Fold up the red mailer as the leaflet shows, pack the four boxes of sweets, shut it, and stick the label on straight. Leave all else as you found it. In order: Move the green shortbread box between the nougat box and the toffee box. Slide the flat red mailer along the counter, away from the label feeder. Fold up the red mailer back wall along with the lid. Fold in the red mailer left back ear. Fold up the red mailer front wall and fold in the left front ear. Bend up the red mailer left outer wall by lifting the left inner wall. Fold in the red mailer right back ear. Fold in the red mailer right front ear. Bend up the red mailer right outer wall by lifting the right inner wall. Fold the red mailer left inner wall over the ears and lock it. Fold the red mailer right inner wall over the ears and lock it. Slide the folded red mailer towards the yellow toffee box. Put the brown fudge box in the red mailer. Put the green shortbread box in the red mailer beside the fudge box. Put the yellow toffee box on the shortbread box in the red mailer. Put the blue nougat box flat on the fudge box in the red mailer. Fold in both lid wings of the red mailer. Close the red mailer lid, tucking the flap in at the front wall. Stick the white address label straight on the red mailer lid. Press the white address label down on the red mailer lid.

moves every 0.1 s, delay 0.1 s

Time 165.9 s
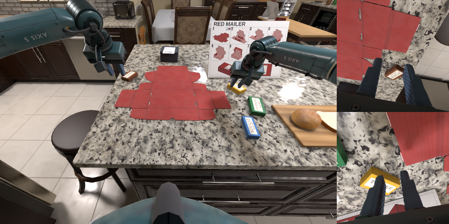C543 R575593396501590543401496511019e600534300 L453569377503589546400501505028e399525297 E500543

R464497533520494496500 L503530557513502500500
R466501531519495496491 L503530556513501500481
R475517523513496497500 L504530553514501500500
R486530514508498498500 L504532547513501500500
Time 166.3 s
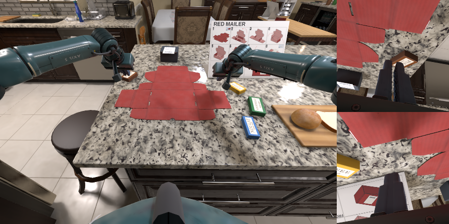C543 R559593409500575566400499502000e592536305 L454582402504579561400500507001e409534305 E500543

R495523506 L503541532509501500500
R499508501 L502546517
L500530506
L500511501
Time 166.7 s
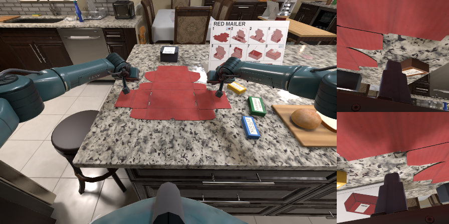C543 R557600411501572570400500500000e587541307 L455599414505572569400500508000e420546309 E500543

hold
hold
R500510500 L500510501
R500518500 L500518501
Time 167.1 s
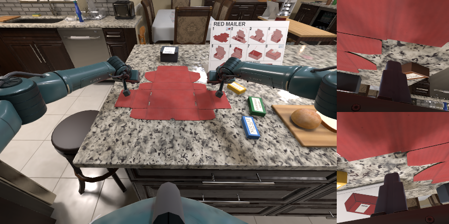C543 R557600411501572570400500501000e587541307 L455600414505572569400500508000e421547309 E500543

R500517501 L500517500
R500511501 L500511500
R499509500 L500509500
R500507500 L500508500
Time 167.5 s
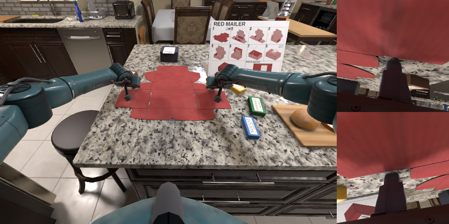C543 R557607412501572570400500501000e586545308 L455607414505572569400500507000e422551309 E500543

R500507500
hold
hold
B496501500
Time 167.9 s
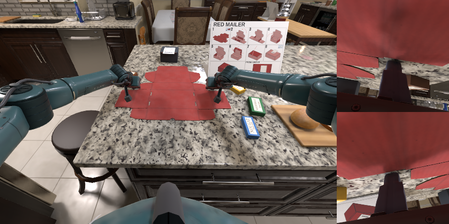C543 R557607412501571570400500501000e586546308 L455607415505571570400500508000e423551310 E500543

B484504499
B468509498
B457513497
B453514496
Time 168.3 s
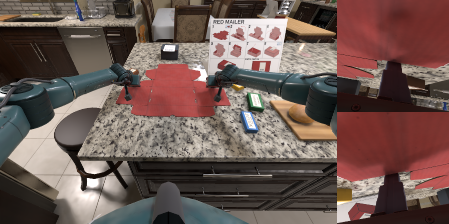C543 R557607413501570571400500501000e586545310 L455607415505571571400500507000e423551312 E500543

B458512497
B470508498
B487503499
hold
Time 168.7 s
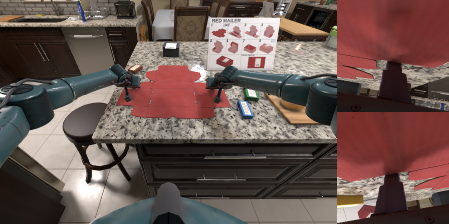C542 R557607413501571571400500501000e586546309 L455607415505571570400500507000e423551311 E500543

hold
L501507502
hold
hold
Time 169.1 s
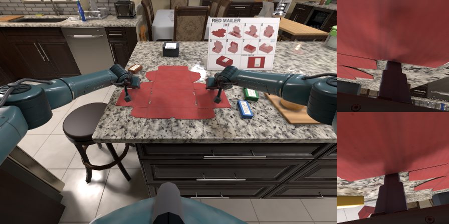C543 R557607412501571570400500501000e586545308 L455607414505572570400500507000e422551310 E500543

R499506498497499500500 L505506498
R498508493495499500500 L510508493499501500500
R497509488492499500500 L510509488496502500500
R496510483489499501500 L507509483493501500500
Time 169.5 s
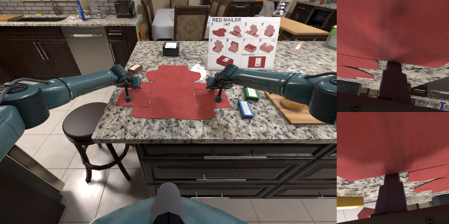C543 R557607410500574568400500500000e587545307 L456607412505571570400499508000e421551309 E500543

R495510479486499500500 L501510478488500500500
R494511473482499500500 L497511473482500501500
R493511469481499500500 L496511470480500501500
R493511467481499500500 L495511469481499502500
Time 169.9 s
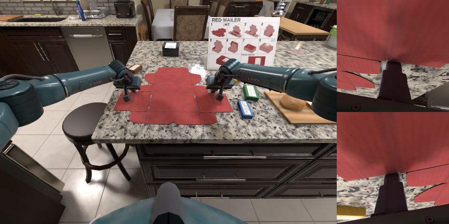C543 R555608401499586552400500499000e587542307 L456607403505584554400500508000e418547309 E500543

R493511467481498500500 L495511468482499502500
R493510468484498500500 L495511468483500501500
R493510466488499500500 L495511466487500501500
R493509465 L494511464
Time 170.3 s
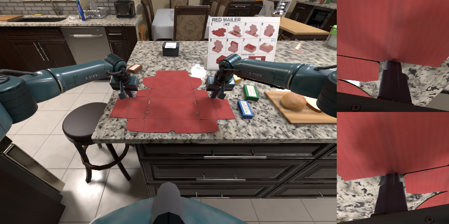C543 R553608391499593537400500497000e588540307 L455608393504593537400501508000e417546308 E500543

R493509463495498500500 L494510462496499501500
R494509463 L493510462
R494509462497498500500 L493510461
R493509461 L493510460
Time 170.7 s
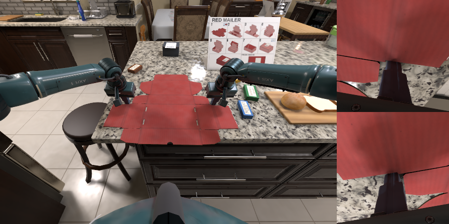C543 R551608378498594535400500496000e596538302 L453608379503593536400500507000e406544304 E500543

R494509464497499500500 L494510462496499501500
R495509470 L494511467
R495509475498499499500e508497494 L495511474
R497509480e504498497 L496511479
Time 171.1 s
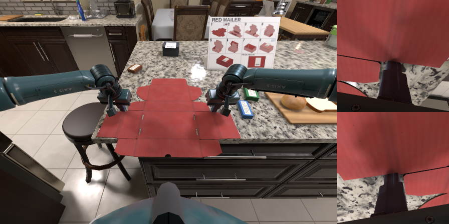C543 R549608367498594534400500494000e603536298 L451608367502593536400500506000e397543298 E500543

R498509487497499500500 L497511485
hold
hold
hold
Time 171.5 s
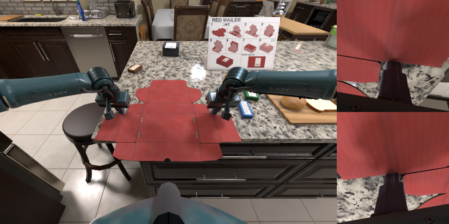C543 R548608364498594535400500493000e604535297 L450608365502594535400500506000e394543296 E500543

hold
R501507499 L500508500
R503506502497501500500 L502506505
hold
R502506500 L501506502
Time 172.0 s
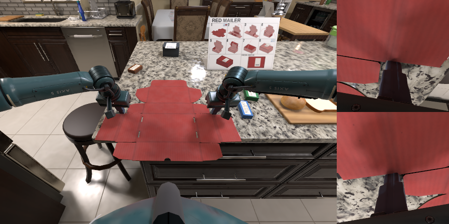C543 R549608365497594533400499494000e604535298 L451608365502594533400500506000e396543298 E500543

R502505498 L500505498
R502505496 L500505495
R502505495 L500505493
R502505495 L500506493
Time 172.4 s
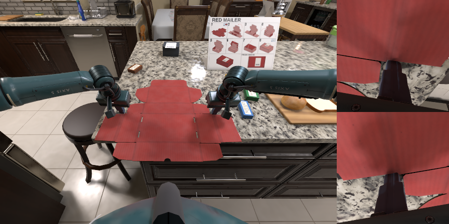C543 R549608364497594533400499494000e604535297 L451608365502594533400500506000e396542297 E500543

hold
L500506496
hold
hold
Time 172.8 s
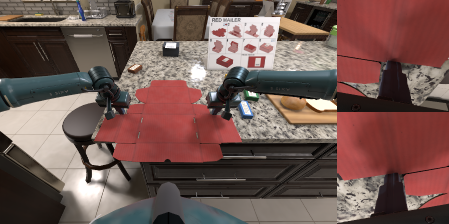C543 R549608364497594533400499494000e604535297 L451608364502594534400500506000e395542296 E500543

R504489500 L498492503499498497500
R504476501499500499514 L496480508499494493500
R490478493501500500500 L497480513500484483500
R475493478502501500527 L499492512499475472500
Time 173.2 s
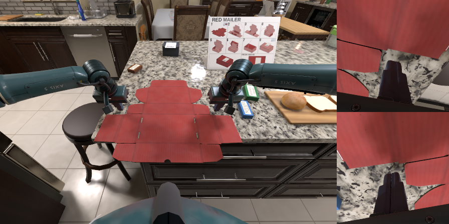C543 R549602363498594533400500494004e605533296 L450602366507594533400508499000e394541296 E500543

R468500471503501500500 L500500513497471467500
R468501470504501500523 L501500514495470466500
R469501470504502500500 L501500514492471467500e492514490
R469501470503502500519 L500500513489473466500e495514493
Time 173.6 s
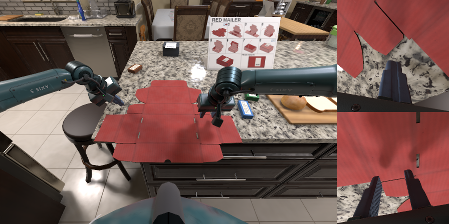C543 R536601351499593538400500496040e603531298 L450601372536586537426550456000e389547291 E500543

R468501471503501500500 L500500513486475466500e498516495
R468501471503501500519e480495512 L500500513484477466500
R469501470503501500500 L501500513481478466500
R469500470503501500518 L501499513479480466500
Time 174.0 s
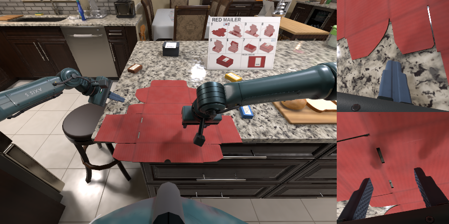C543 R522601338500591542400500498067e595530302 L450601378562568538480561423000e388554288 E500543

R468501470503501501500 L500499512477483466500
R468501471503501501518 L500498512475485466500
R469501471503501500500 L500498512473487467500
R471503471503502500510 L500498511473490470500
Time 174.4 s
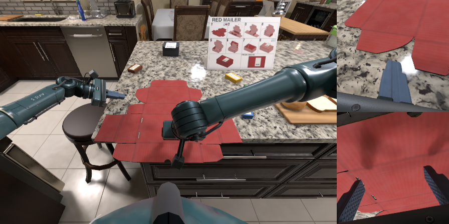C543 R508601324500588547400500500094e582530308 L449599384583544535526526407000e393563291 E500543

R477509479503501500500 L500499506483495481500
R485516487 L500499502
R494522495
R499524501
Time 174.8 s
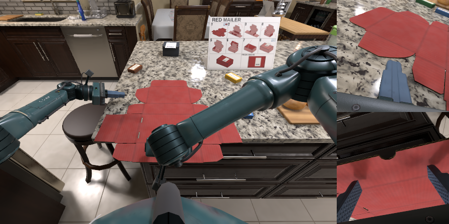C543 R500606316501587550400500501100e568533312 L449599386589531533535499406000e401567295 E500543

R500524503
R500522503 L502501501
R500513502 L515501502500502500500
R500505500 L529502503500504500500
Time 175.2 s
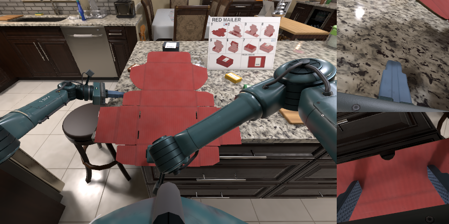C543 R500616317500587549400500501100e566539313 L450599386589531533534499406000e401567295 E500543

L535502504500505500500
L535502504500506500500
L535502504500506500500
R501498501 L533502504500505501500
